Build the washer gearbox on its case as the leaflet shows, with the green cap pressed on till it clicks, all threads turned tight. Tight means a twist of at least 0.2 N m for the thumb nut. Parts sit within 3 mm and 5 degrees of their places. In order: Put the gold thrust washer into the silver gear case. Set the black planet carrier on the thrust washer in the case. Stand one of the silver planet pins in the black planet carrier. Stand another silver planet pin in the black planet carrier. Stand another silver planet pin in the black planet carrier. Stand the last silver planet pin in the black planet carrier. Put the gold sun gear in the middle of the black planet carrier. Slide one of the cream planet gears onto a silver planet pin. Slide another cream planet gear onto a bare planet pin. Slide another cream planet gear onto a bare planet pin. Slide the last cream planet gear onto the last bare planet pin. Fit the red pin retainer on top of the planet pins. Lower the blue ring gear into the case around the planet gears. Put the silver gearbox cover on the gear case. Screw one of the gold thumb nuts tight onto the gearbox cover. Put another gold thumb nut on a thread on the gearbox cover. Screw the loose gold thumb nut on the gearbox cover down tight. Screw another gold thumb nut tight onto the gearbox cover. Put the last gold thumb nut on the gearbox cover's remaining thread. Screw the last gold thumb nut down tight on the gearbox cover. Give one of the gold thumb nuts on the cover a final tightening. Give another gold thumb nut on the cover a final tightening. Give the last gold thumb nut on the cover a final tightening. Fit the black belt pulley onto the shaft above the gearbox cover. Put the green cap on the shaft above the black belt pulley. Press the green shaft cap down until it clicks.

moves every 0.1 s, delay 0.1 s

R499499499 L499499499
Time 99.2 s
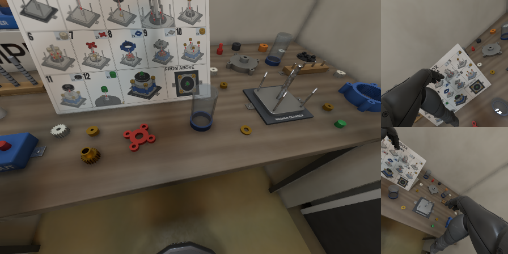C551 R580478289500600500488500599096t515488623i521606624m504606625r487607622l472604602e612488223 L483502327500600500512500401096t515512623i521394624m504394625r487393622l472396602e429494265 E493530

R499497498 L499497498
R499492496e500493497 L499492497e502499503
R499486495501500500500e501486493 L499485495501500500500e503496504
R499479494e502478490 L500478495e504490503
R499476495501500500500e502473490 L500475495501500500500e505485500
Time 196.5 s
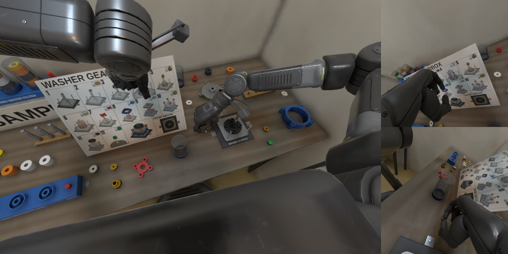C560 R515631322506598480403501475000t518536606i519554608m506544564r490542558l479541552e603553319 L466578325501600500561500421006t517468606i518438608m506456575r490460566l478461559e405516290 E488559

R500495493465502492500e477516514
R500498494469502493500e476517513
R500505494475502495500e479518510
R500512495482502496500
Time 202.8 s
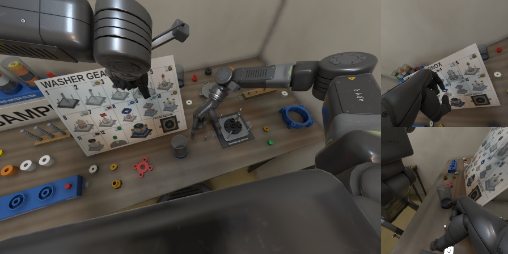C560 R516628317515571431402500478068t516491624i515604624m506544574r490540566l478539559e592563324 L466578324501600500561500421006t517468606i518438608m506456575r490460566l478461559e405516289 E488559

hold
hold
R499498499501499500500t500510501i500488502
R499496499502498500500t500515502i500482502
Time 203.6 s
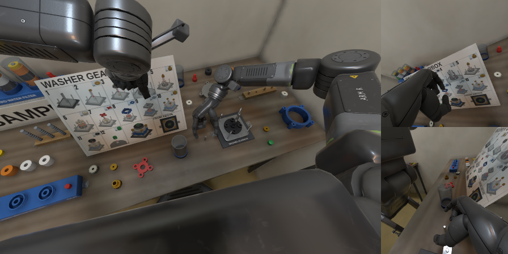C560 R516627317517574435403500475041t515508624i515584625m506544574r490540566l478539559e592562324 L466578324501600500561500421006t517468606i518438608m506456575r490460566l478461559e405516289 E488559

R499497498507494502500t500511500i500488500
R499498498508493503500t500509500i500488500
R499498498509492503500t500509500i500489500
R500497498510492503500t500510500i500494500
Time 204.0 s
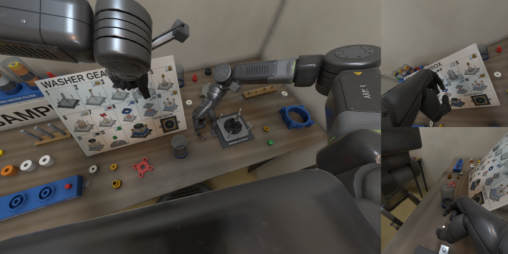C560 R516627317520581444406500467019t515521625i515568626m506544574r490540566l478539559e592559325 L466578324501600500561500421006t517468606i518438608m506456575r490460566l478461559e405516289 E488559

R500497497511491504500t501503499i501495499
R500497497511491505500t502517495i503480494m500500498r500501498l501500499
R500498497511491505500t500503500i500499500m500500501r500501500l501500500
R500498498511491505500t500508498i501494498m500500499r500500499
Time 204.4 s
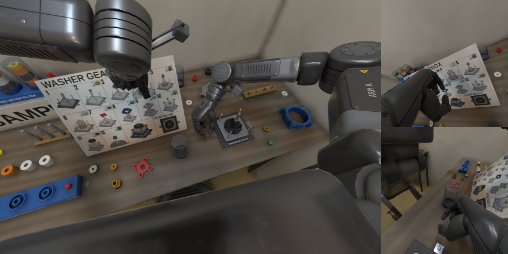C560 R516627317520589458410500456000t516535622i517553623m506544573r490540565l479539559e593557324 L466578324501600500561500421006t517468606i518438608m506456575r490460566l478461559e405516289 E488559

R500498498511491506500t499494502i498510502m500500501r500500501l500500501e503492499
R500498498510491506500t500496502i499507502
R501498497510491506500
R501498497510491506500
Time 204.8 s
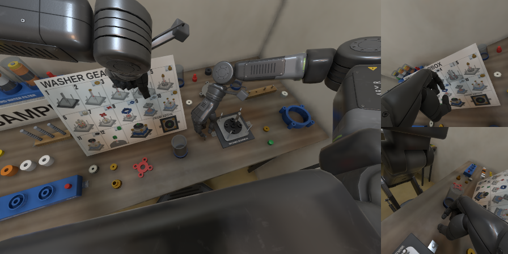C560 R516626318518594472415500447005t515532624i516561625m506544574r490540566l479539560e594554324 L466578324501600500561500421006t517468606i518438608m506456575r490460566l478461559e405516289 E488559

R501498497510491507500
R500499498509491507500
R500499498508492507500
R501499498507492506500
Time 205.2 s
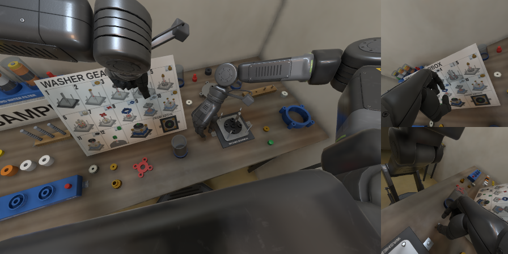C560 R516626318511599487423500436008t515531625i516563626m506544574r490540566l479539560e597554322 L466578324501600500561500421006t517468606i518438608m506456575r490460566l478461559e405516289 E488559

R501499498506494505500
R501500498506494505500
R500501498505495504500
R500501498504496504500
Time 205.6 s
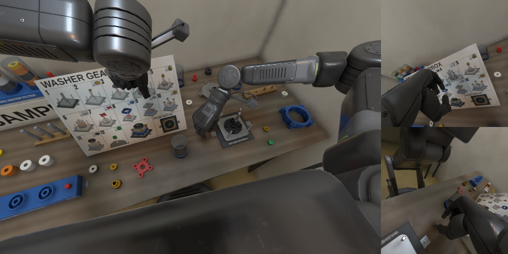C560 R517626318505600495428500430008t515531625i516563626m506544574r490540566l479539560e599554321 L466578324501600500561500421006t517468606i518438608m506456575r490460566l478461559e405516289 E488559

R500502499503497503500
R500502499502497502500
R500501499501498501500
hold
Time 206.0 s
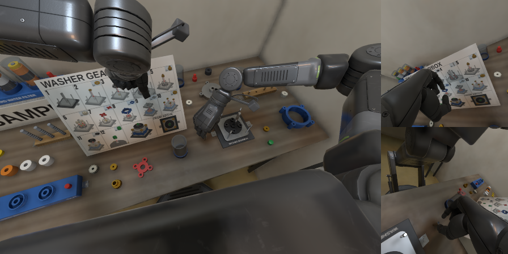C560 R517627318501600500432500427008t515531625i516563626m506544574r490540566l479539560e601555320 L466578324501600500561500421006t517468606i518438608m506456575r490460566l478461559e405516289 E488559

hold
hold
R499503499
R500508499
R500513499
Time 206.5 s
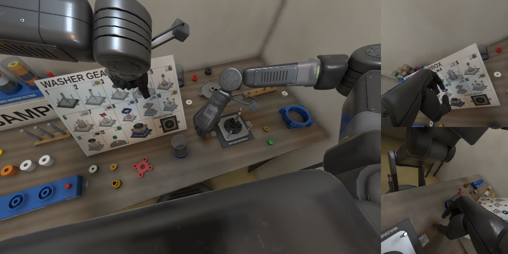C560 R517628318500600500432500427008t515531625i516563626m506544574r490540566l479539560e601555320 L466578324501600500561500421006t517468606i518438608m506456575r490460566l478461559e405516289 E488559

R500515499
R500514499
R500511499e498502501
hold
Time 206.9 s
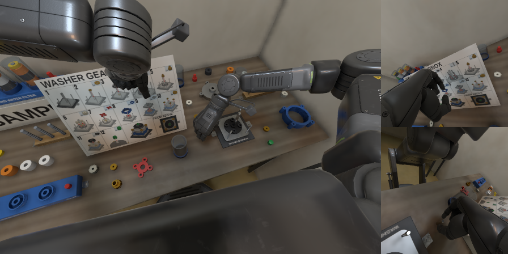C560 R517633318500600500432500427008t515531625i516563626m506544574r490540566l479539560e600558320 L466578324501600500561500421006t517468606i518438608m506456575r490460566l478461559e405516289 E488559

hold
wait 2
Rt499505500i500497500
Rt499507500i500495500
Rt500507500i501494500
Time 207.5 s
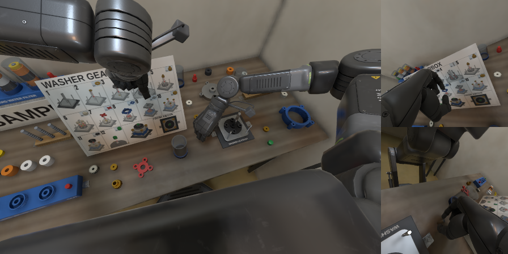C560 R517635318500600500432500427006t515532625i516562626m506544574r490540566l479539560e599558320 L466578324501600500561500421006t517468606i518438608m506456575r490460566l478461559e405516290 E488559

Rt500507500i500494500
Rt500506500i501494500
Rt501504498i501496498m500500499r500500499l500500499
Rt501504498m500500498r500500498l500500498
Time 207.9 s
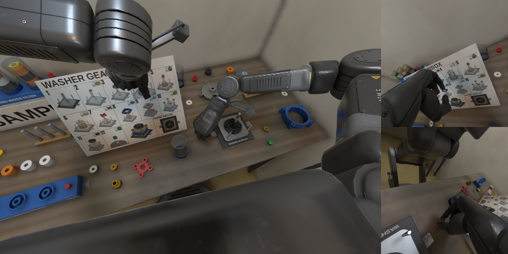C560 R517635318500600500432500427000t515538626i516557627m506544574r490540566l479539560e599558320 L466578325501600500561500421006t517468606i518438608m506456575r490460566l478461559e405516290 E488559

Rm500500497r500500497l500500498
Rl500500498
hold
hold
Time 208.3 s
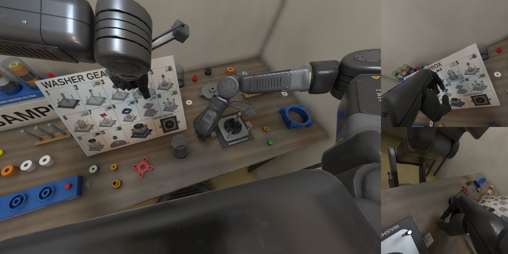C560 R517635318500600500432500427000t515538625i516557625m506544571r490540563l478539557e599558320 L466578325501600500561500421006t517468606i518438608m506456575r490460566l478461559e405516289 E488559

R499496499
R499492499
R499488499
R500485499
R500483499
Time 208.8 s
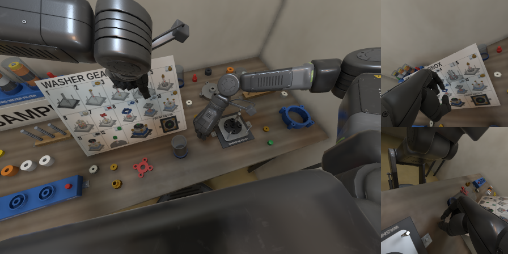C560 R517632318500600500432500427000t515538625i516557625m506544571r490540563l478539557e600558320 L466578325501600500561500421006t517468606i518438608m506456575r490460566l478461559e405516289 E488559

R501482500
R506484503500497500500
R512485507500494500500
R521484512500490500500
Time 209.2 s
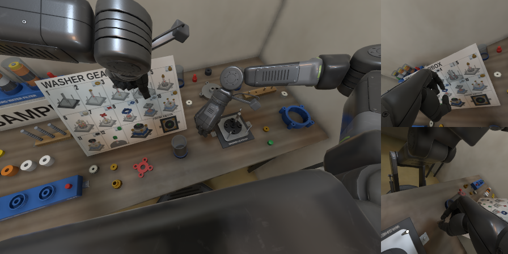C560 R518626319500600500434500425000t515538625i516557625m506544571r490540563l478539557e601555319 L466578325501600500561500421006t517468606i518438608m506456575r490460566l478461559e405516290 E488559

R529481517500486500500e509490494
R536479521500483500500e508490494
R538482523500481499500e507491495
R535491521500483499500e504496497
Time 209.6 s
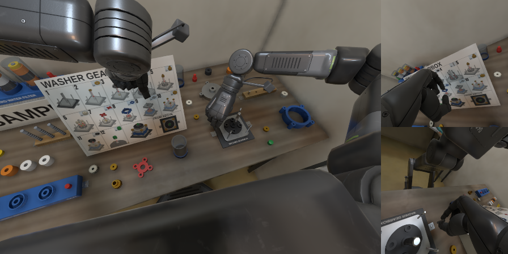C560 R530619326500600500449500414000t515538625i516557625m506544571r490540563l478539557e605552317 L466578324501600500561500421006t517468606i518438608m506456575r490460566l478461559e405516289 E488559

R529503517500486499500
R518513510500491499500
R508517504
R501513500
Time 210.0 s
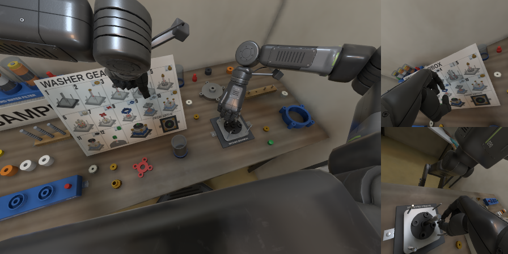C560 R539621332500600500463500407000t515538625i516557625m506544571r490540563l478539557e606552316 L466578324501600500561500421006t517468606i518438608m506456575r490460566l478461559e405516289 E488559

hold
R499500499
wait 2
R499501499
R499504499
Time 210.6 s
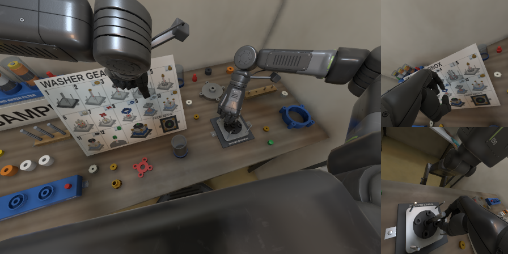C560 R540624332501600500464500407000t515538625i516557625m506544571r490540563l478539557e605553317 L466578324501600500561500421006t517468606i518438608m506456575r490460566l478461559e405516289 E488559

R499505499
R499504499
R499503499
R499502499
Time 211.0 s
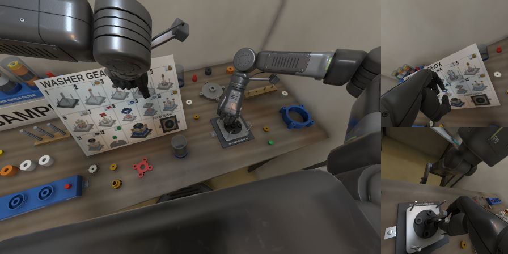C560 R540625332501600500464500407000t515538625i516557625m506544571r490540563l478539557e605554317 L466578324501600500561500421006t517468606i518438608m506456575r490460566l478461559e405516289 E488559

hold
hold
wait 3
R500499498
hold
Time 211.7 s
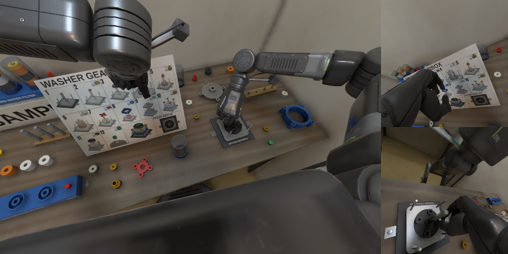C560 R540626332501600500464500407000t515538625i516557625m506544571r490540563l478539557e605554317 L466578324501600500561500421006t517468606i518438608m506456575r490460566l478461559e405516289 E488559

hold
R499498499
hold
hold
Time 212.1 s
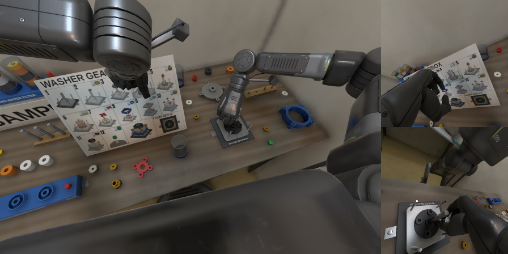C560 R540626332501600500464500407000t515538625i516557625m506544571r490540563l478539557e605554317 L466578324501600500561500421006t517468606i518438608m506456575r490460566l478461559e405516289 E488559

R499499499
R499500499
R499501499
hold
hold
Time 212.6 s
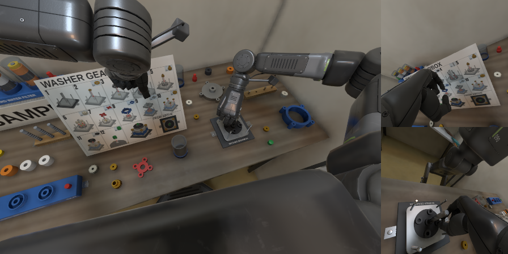C560 R540627332501600500464500407000t515538625i516557625m506544571r490540563l478539557e605555317 L466578324501600500561500421006t517468606i518438608m506456575r490460566l478461559e405516289 E488559

hold
R499500498500499500500
R499501498
R500501497
R500499497
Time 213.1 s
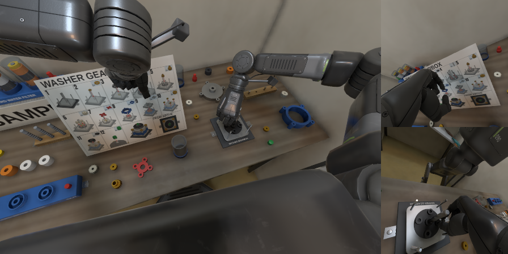C560 R540627332501600500465500406000t515538625i516557625m506544571r490540563l478539557e604555317 L466578324501600500561500421006t517468606i518438608m506456575r490460566l478461559e405516289 E488559

R500499496
R499499495
R499499495
R500498495
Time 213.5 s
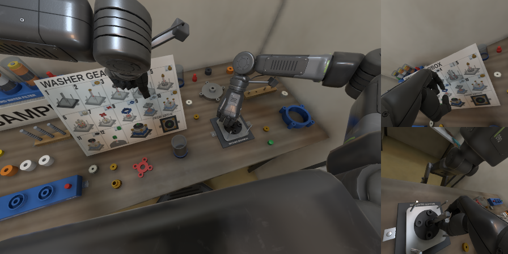C560 R540627331501600500465500406000t515538625i516557625m506544571r490540563l478539557e605555317 L466578324501600500561500421006t517468606i518438608m506456575r490460566l478461559e405516289 E488559

R500498496
R500498496
R500499497
Re500497500
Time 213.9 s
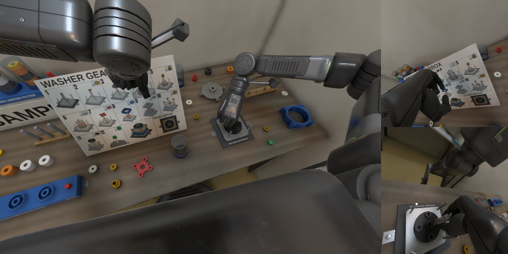C560 R540627329501600500465500406000t515538625i516557625m506544571r490540563l478539557e606555316 L466578324501600500561500421006t517468606i518438608m506456575r490460566l478461559e405516289 E488559

hold
hold
hold
Rt500502500i500498500
R499500498t499500500i500499500
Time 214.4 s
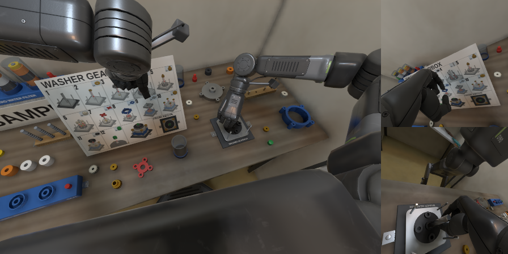C560 R540628329501600500465500406000t515538625i516557625m506544571r490540563l478539557e606554316 L466578324501600500561500421006t517468606i518438608m506456575r490460566l478461559e405516289 E488559

Rt500499500i500501500
R499498498t500498500i500502500
R500489498t501498500i500503500
R500479499t501497500i500503500
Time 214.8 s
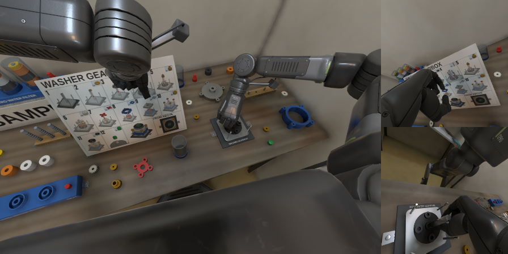C560 R540628329501600500465500406000t515537625i516558626m506544571r490540563l478539557e606555316 L466578324501600500561500421006t517468606i518438608m506456575r490460566l478461559e405516289 E488559

R499469499t500494500i499504500m500500501r500500501l500500501
R499463499i499502500m500500502r500500502l500500502
R499459498m500500502e505484496
R500459499500501500500m500500502r500500502e504483496
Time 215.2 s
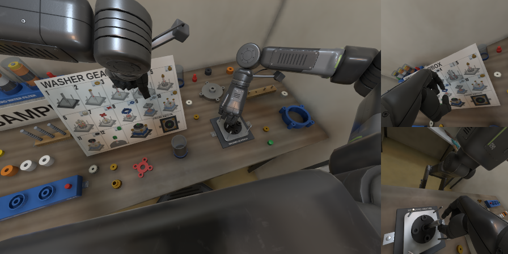C560 R540618329500600500465500407007t515531625i516562626m506544572r490540564l478539558e607551315 L466578324501600500561500421006t517468606i518438608m506456575r490460566l478461559e405516289 E488559

R501462502500503500500t500500499l501500501e505485495
R503467506499507500500e506488494
R508482513499515499500
R513495520499522498500
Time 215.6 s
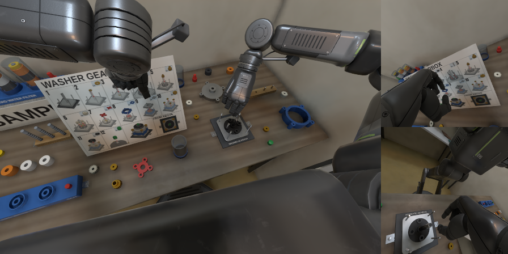C560 R541604330500600500461500408008t515531624i515563626m506544574r490540566l479539559e609545313 L466578324501600500561500421006t517468606i518438608m506456575r490460566l478461559e405516289 E488559

R518505527498529497500
R520509530498533497500
R521511532498535498500
R521514532498534498500e510503489
